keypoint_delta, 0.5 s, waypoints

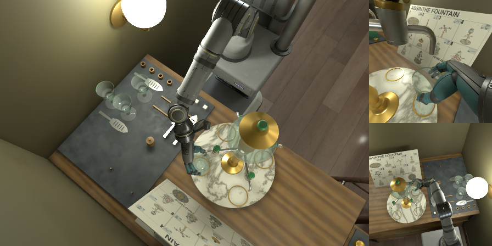R 56 921 189, 57 81 -16, -37 8 -92, 56, tips 13 7 104, 20 78 105, 5 74 105. Base. Camera 1044, 0 94 34, 100 0 0

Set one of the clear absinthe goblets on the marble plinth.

R505503512490505477501495504t501527496i501493501m499486498 B500500500
